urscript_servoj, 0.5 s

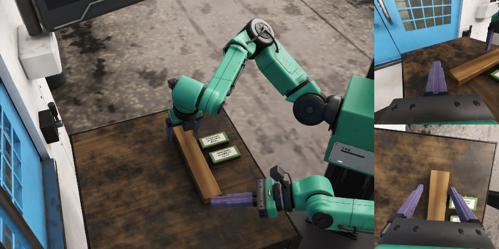R joints 34 129 -30 115 111 -99 -44, 249 -520 39, -22 -22 -95, -71 70 0, 70. L joints 102 -2 -96 72 -97 13 20, 448 -329 80, 34 -91 -25, -94 -35 0, 0. Torso joints 571. Camera 901 -150 847, -61 -33 -72, -44 90 -4
servoj([0.5987, 2.2538, -0.5176, 2.0038, 1.9345, -1.7362, -0.7599]) # right
rq_move(32) # right
servoj([1.7777, -0.0421, -1.6683, 1.2576, -1.6857, 0.2252, 0.3514]) # left
rq_move(255) # left
set_torso([0.571])

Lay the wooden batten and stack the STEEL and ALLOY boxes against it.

servoj([0.5915, 2.2527, -0.5675, 2.0618, 1.8929, -1.6922, -0.7208]) # right
servoj([1.7776, -0.0421, -1.6686, 1.2577, -1.6865, 0.2250, 0.3522]) # left
rq_move(254) # left
